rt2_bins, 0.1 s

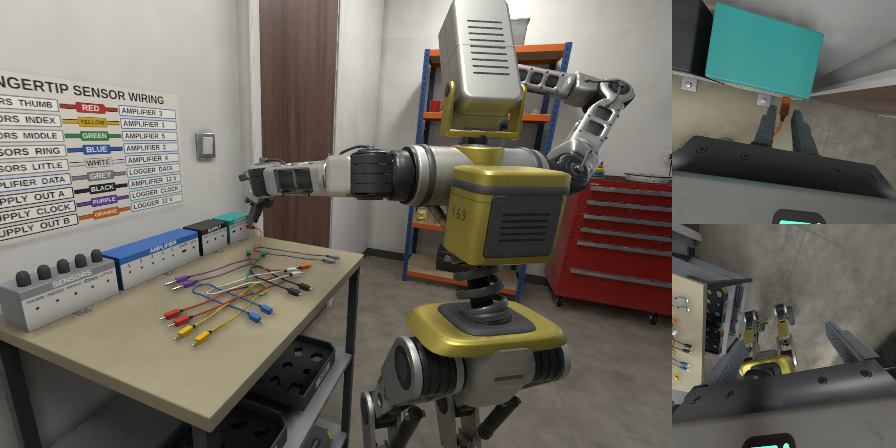R 290 -180 352, 0 0 -100, 0 -100 0, 110. L 598 478 70, 22 33 -92, 84 -55 0, 22. Base. Camera -596 425 388, 94 -20 -27, -20 -98 4

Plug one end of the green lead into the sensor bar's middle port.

0 128 128 128 128 128 128 0 121 125 135 128 129 118 204 128 128 128
